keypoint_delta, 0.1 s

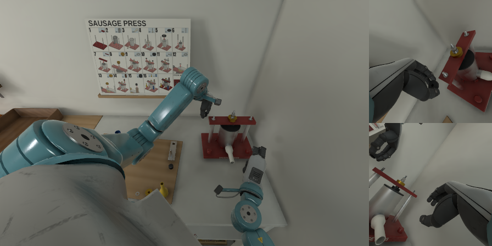R 253 469 325, 34 54 77, 37 -83 42, 40, tips 15 19 124, 21 74 125, 4 74 125. L 88 409 513, -1 100 0, -43 0 -90, 20, tips 16 -29 124, 24 -64 125, 6 -65 125. Base. Head 47 42. Camera 626, 0 67 74, 100 0 0

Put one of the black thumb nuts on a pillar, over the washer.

R500500500499503498502496502t500500500m500500500 L535491502509500514492500489t501480493i499508498m500510496 B500500500
